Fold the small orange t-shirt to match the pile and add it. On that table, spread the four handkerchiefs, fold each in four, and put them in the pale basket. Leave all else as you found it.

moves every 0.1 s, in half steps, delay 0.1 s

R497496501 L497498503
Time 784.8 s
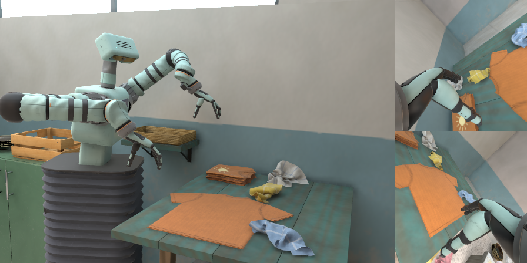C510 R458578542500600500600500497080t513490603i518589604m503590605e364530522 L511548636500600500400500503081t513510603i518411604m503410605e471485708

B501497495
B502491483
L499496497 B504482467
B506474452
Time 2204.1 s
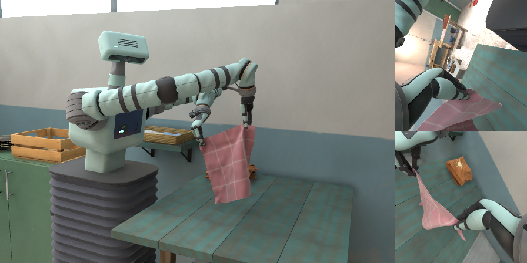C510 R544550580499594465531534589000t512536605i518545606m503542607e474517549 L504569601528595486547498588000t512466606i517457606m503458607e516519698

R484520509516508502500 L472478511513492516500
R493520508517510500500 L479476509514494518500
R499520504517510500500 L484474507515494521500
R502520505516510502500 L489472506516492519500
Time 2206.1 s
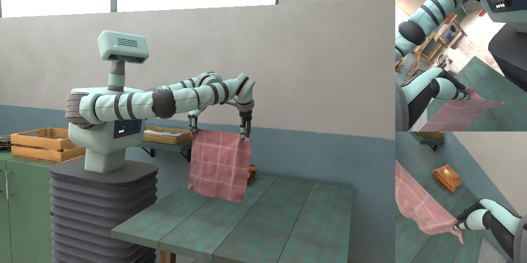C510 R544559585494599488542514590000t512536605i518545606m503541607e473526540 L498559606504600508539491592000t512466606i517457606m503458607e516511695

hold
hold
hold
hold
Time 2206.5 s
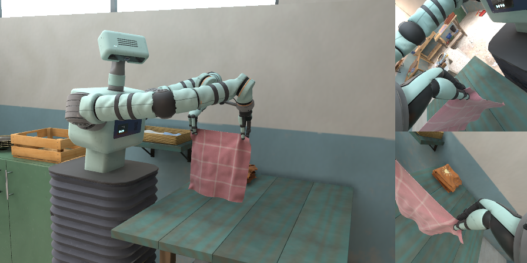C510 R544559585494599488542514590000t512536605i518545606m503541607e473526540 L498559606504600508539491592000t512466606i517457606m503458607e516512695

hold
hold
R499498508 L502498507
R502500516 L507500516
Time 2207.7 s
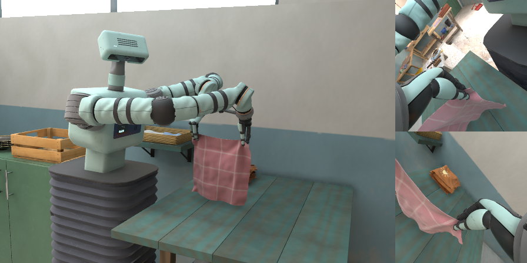C510 R544567585498600496542504591000t512536605i518545606m503541607e472533535 L499567606508598517538481590000t512466606i517457606m503458607e518513690

R485524479510500495500 L487524478508500497500
R485526477510500495500 L486526475508500497500
R485528473510500495500e482528463 L484528475505500498500
R484528470510500495500 L485528473505500498500e509504454
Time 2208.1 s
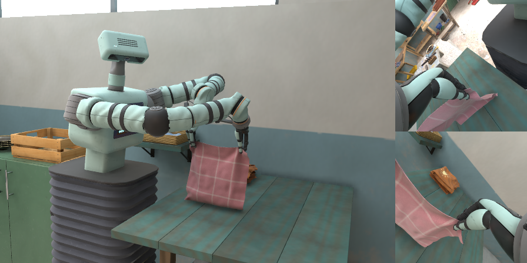C510 R542573580502600504542496590000t512536605i518545606m503541607e468540526 L497573601509597523538475589000t512466606i517457606m503458607e521514681

R482530469510500495500 L484528470506500496500e509502450
R483530467510500495500 L482528469504500495500
R483530467510500495500 L480532469503500497500
R481532467510500495500 L481532467505500498500
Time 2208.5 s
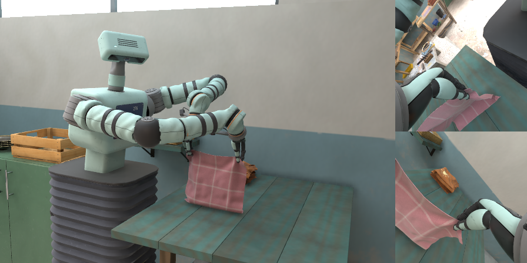C510 R539581574506599512542487590000t512536606i518545606m503541607e462548518 L494581594512596527537470588000t512466606i517457606m503458607e522515669

R481534467510500495500 L483532467505500498500
R481532467510500497500 L483532467505500498500
R481532467510500497500 L481532467505500498500
R483532467510500495500 L483532467503500497500i500510496
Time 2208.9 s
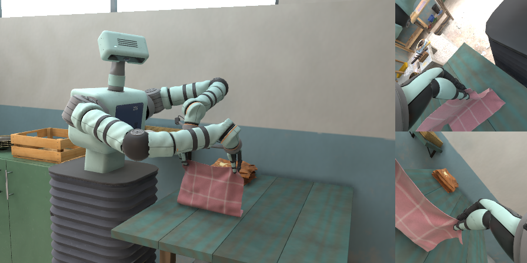C510 R535589566509598519542479588000t512536606i518545606m503541607e455557512 L490589587513594532537465586000t512466606i517457606m503458607e522519657

R483530467510500495500 L482530469503500497500
R482530469508500497500 L483528472503500497500
R483530472508500497500 L485530473503500497500
R485530473508500497500 L485530473503500497500
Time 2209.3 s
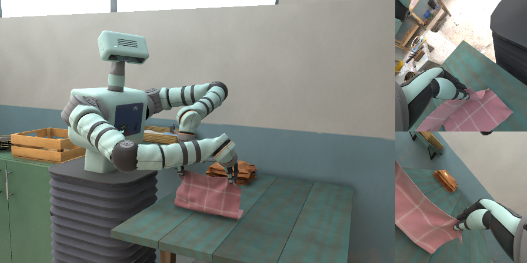C510 R531596559512596526541471586000t512536606i518545606m503541607e449564508 L487596580515592535536462585000t512466606i518458606m503458607e521523646

R485530473506500496500 L483530472503500499500
R483532472505500498500 L484530470503500499500
R483532472507500498500 L485530473503500497500
R485530473508500497500 L485530473
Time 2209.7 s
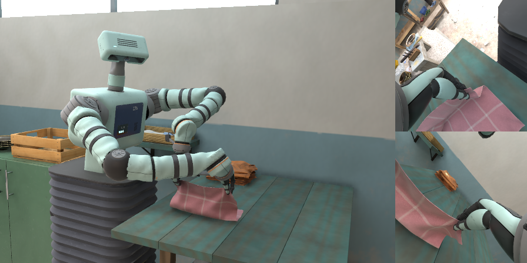C510 R528604552514594532540465585000t512536606i518545606m503541607e443570507 L484603573516591539536458584000t512466606i518458606m503458607e517528636

R485530473506500496500 L485530473501500498500
R485528473505500498500 L486528475503500499500
R487526473505500498500 L486526475503500499500
R486528475506500496500 L486526475503500497500
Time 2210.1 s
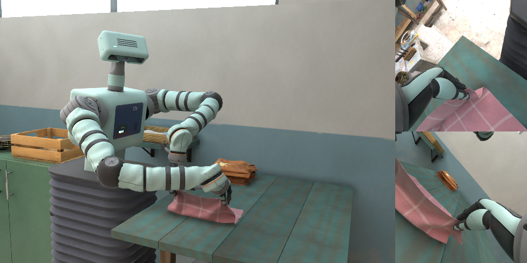C510 R525611546517592536539460583000t512536606i518545606m503541607e439575507 L481611567517590541535456582000t512466606i518458606m503458607e514533628

R485526477506500496500 L487526478
R486524480505500498500 L487524478501500498500
R488520480505500498500 L488520480503500499500
R488520480505500498500 L489520483503500499500
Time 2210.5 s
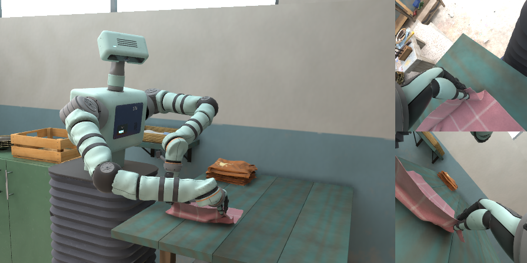C510 R523617540519589541538455581000t512536606i518545606m503541607e436579508 L478616561518588544535453581000t512465606i518458606m503458607e509538621

R489518483 L489520483501500498500
R491518486503500499500 L489518483501500498500
R491516486503500497500 L491516486501500498500
R491516486 L491514486501500498500
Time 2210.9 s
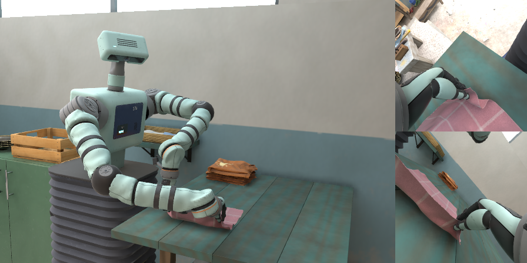C510 R521621536520588543537452579000t512536606i518545606m503541607e435581509 L476621557519587545534451580000t512465606i518458606m503458607e505542617

R491512486503500499500 L491512486
R490510487503500499500 L492510486501500498500
R490508487 L492508486
R491504486500500500500 L491506486500500500500
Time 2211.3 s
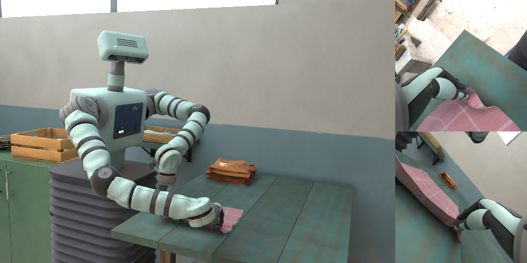C510 R519625533521587545537450579000t512536606i518545606m503541607e435582509 L475624553520587546534450580000t512465606i518458606m503458607e501545613

R491502486 L491502486
R492500486 L490500487e487518490
R494498489500500500500 L493500491e489522496
R494498493 L496500494e493518497
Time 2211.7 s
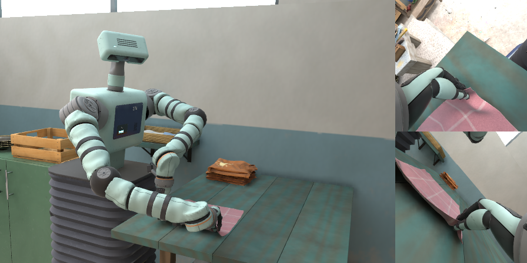C510 R518626529521587545537450578000t512536606i518545606m503541607e435581509 L473625550519586546534450580000t512465606i518458606m503458607e498548611

Le496510499
hold
L499496502
hold
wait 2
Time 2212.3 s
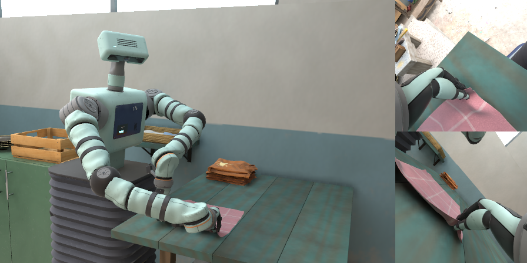C510 R517626528521587545537450578000t512536606i518545606m503541607e435582509 L472625549519587546534450580000t512465606i518458606m503458607e497549611

R499496504 L500496504
R500496506 L502496507
hold
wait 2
Rt502512496i499494497m501496497 Lt501489496i499508497m500504497
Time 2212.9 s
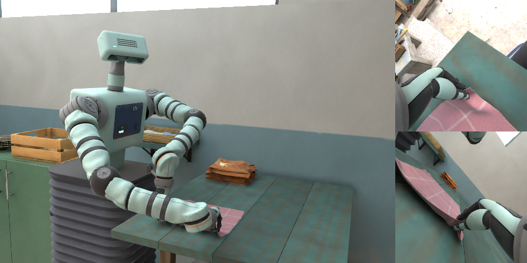C510 R517626529521587545537450578000t512536606i518545606m503541607e435582509 L473625550519587546534450580000t512465606i518458606m503458607e498549611

Rt501502499i500501499m500504499 L497496501t501498498i500499499m500497498
R497494501t501490499i500509499m500512498 Lt500509499i500489500m500489498
Rt501486499i500511499m500514499 Lt500512499i499486500m501488499
Rt500486499m500512500 Lt500513499i499487500m500489500
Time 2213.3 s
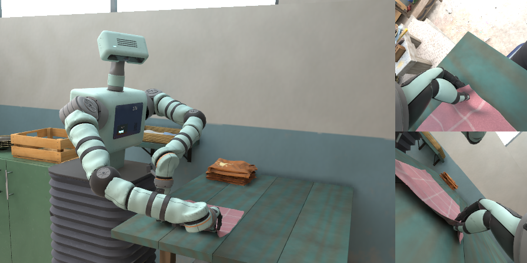C510 R517625529521587545537450578009t513530605i518552605m503551605e434582509 L473625550519587546534450580010t513471605i518449605m503449605e498549611

Rm500506500 Lt500507500i500494500
Rt500497500m500501500
R499496504
hold
L499496502
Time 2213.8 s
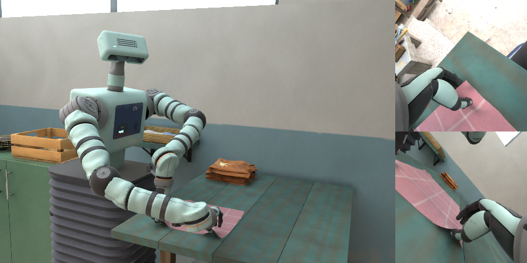C510 R517625529521587545537450578022t513522605i518557605m503556605e434582509 L473625549519587546534450580023t513479605i518443605m503443605e498549611

R497496501
L497496501
R497496501
hold
R497496501 L500496500
hold
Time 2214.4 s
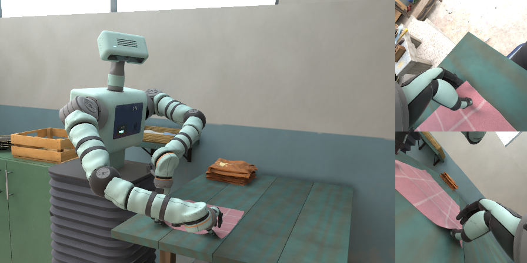C510 R517625528521587545537450578022t513522605i518557605m503556605e434582509 L472625549519587546534450580023t513479605i518443605m503443605e497549611

hold
L499498504
hold
R497496501e503506508 L497496501
R495496496e503508508 L495496496
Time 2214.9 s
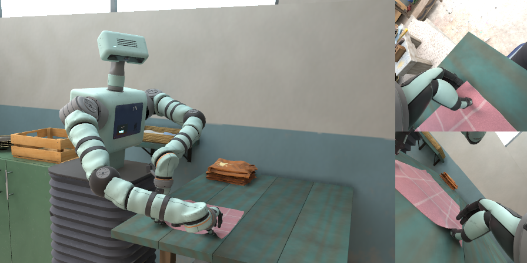C510 R517625528521587545537450578022t513522605i518557605m503556605e434582509 L472625549519587546534450580023t513479605i518443605m503443605e497549611

R493496491e502504505 L493498491
R489496485e503500503 L490498487
R488496482 L488496487
R489496483 L488496487
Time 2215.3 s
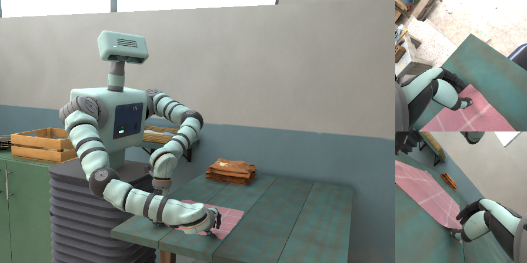C510 R515625524521587545537450578022t513522605i518557605m503556605e434583509 L471625546519587546534450580023t513479605i518443605m503443605e494550608

R491496484 L490498487
R491496484 L491496486
R491494486497502501500 L491492486497498501500
R491488486494506504500 L492488486493496502500
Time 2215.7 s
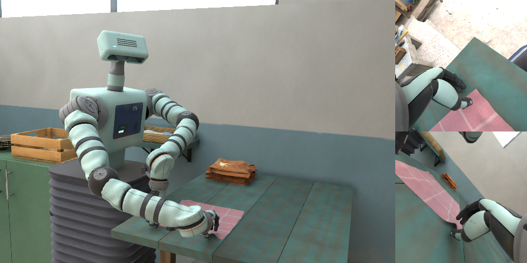C510 R513625520521587545538451578022t513522605i518557605m503556605e433582508 L469625542519587546534450580023t513479605i518443605m503443605e490551606

R491476486489508506500 L492478488488494504500
R492462488487510506500 L492464488485494505500
R495458492487510506500 L495460492485494505500
R496464494490508505500 L496464494490494505500
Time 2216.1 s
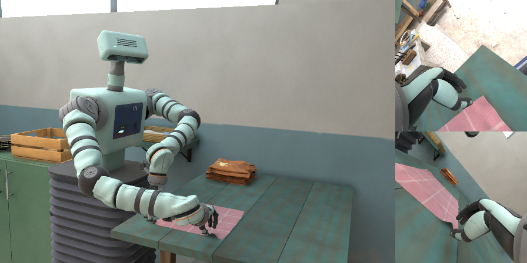C510 R512619517520592535545460580022t513522605i518557605m503556605e427579503 L467619539514592538531460586023t513479605i518443605m503443605e494547607

R497476497495506502500 L497476497495496502500
R498488499 L497488501
hold
hold
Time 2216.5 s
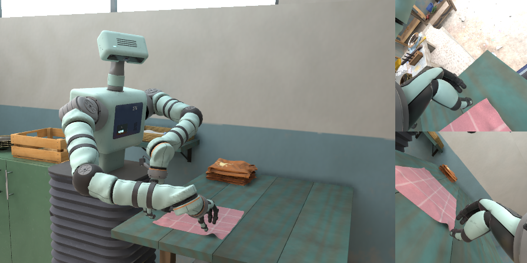C510 R512616516520593532548462579022t513522605i518557605m503556605e425578501 L467616538512592536530462587023t513479605i518443605m503443605e494546608

hold
R499494504497506501500t500496500i500504500m500505500 L510492508497494501500t500504500i500496500m500496500
R499490504497514503500 L522486515494488500500
R500486504496520505500t500496500 L536480523494482500500
R500484504495526509500 L546478526493476502500
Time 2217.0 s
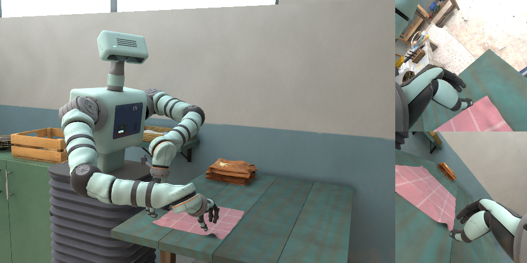C510 R512615516520593529554464576029t513519604i518560605m503561605e421578499 L470614540510594534524465590029t512482605i518440605m503440605e500543612

R502484505495530509500 L549478528491476501500
R502486505493530508500 L549478528492476499500
R502486505493530508500 L549480528492474499500
R502488505495530507500 L547482527491474501500
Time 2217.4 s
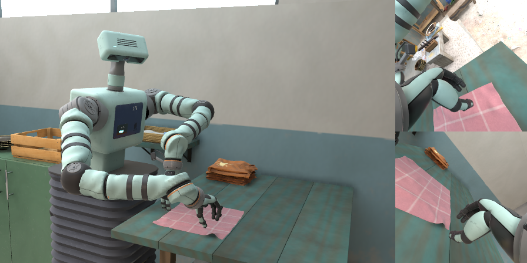C510 R513613516519596520572473563031t513518604i518561605m503561605e416575496 L481610545504596529507471595031t512482605i518439605m503439605e509538621

R504488506495528507500 L549484528493476502500
R504490506493528508500 L549488528494476500500
R504490506493530508500 L548490525492474499500e521484534
R504492506495530509500 L548490525491474501500
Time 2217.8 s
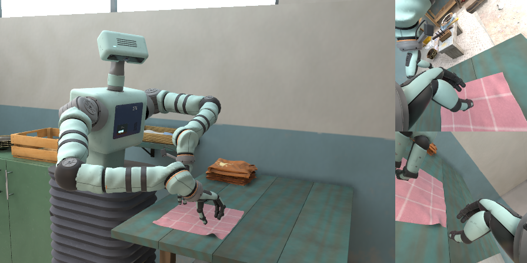C510 R514611516517598511586480546031t513518604i518561605m503561605e415571494 L492608550498597523488477597031t512482605i518439605m503439605e515535630

R504494506495528507500 L547492527494474500500
R505494508495528507500e511486498 L548494525494476500500
R505496508497528507500 L549498523494476498500
R506496507499526508500 L548500525497474497500
